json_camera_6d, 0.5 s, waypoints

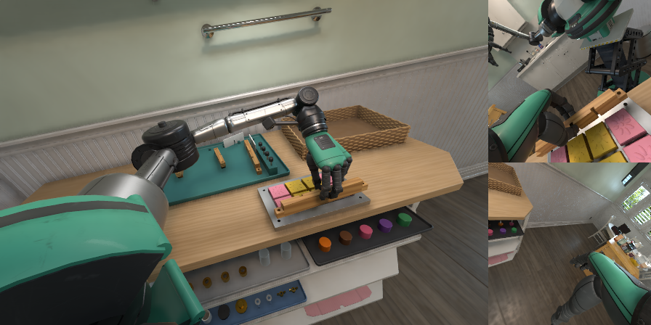R 516 90 -82, 14 83 54, 73 -45 51, 96, tips 15 -12 123, 21 106 124, 4 106 125, -13 107 122, -28 104 102. L 189 69 434, 18 89 42, -19 -38 90, 13, tips 15 -32 124, 23 -60 125, 6 -59 125, -10 -43 56, -22 -42 51. Base. Head 48 25. Camera 397, -14 -83 -54
{"right": {"position": [0.516, 0.090, -0.082], "rotation": [-0.665, -0.324, 0.673, 0.734, -0.454, 0.506], "gripper": 0.096, "thumb": [0.015, -0.012, 0.123], "index": [0.021, 0.106, 0.124], "middle": [0.004, 0.106, 0.125], "ring": [-0.013, 0.107, 0.122], "little": [-0.028, 0.104, 0.102]}, "left": {"position": [0.189, 0.069, 0.434], "rotation": [-0.965, 0.242, -0.100, -0.190, -0.384, 0.904], "gripper": 0.013, "thumb": [0.015, -0.032, 0.124], "index": [0.023, -0.060, 0.125], "middle": [0.006, -0.059, 0.125], "ring": [-0.010, -0.043, 0.056], "little": [-0.022, -0.042, 0.051]}, "base": [0.000, 0.000, 0.000], "head": [0.845, 0.444]}

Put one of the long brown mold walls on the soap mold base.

{"right": {"position": [0.516, 0.090, -0.082], "rotation": [-0.665, -0.325, 0.673, 0.734, -0.453, 0.506], "gripper": 0.096, "thumb": [0.015, -0.012, 0.123], "index": [0.021, 0.106, 0.124], "middle": [0.004, 0.106, 0.125], "ring": [-0.013, 0.107, 0.122], "little": [-0.028, 0.104, 0.102]}, "left": {"position": [0.191, 0.075, 0.437], "rotation": [-0.974, 0.214, -0.074, -0.159, -0.414, 0.896], "gripper": 0.000, "thumb": [0.017, -0.048, 0.119], "index": [0.023, -0.051, 0.122], "middle": [0.005, -0.052, 0.122], "ring": [-0.010, -0.043, 0.056], "little": [-0.021, -0.041, 0.051]}, "base": [0.000, 0.000, 0.000], "head": [0.844, 0.445]}
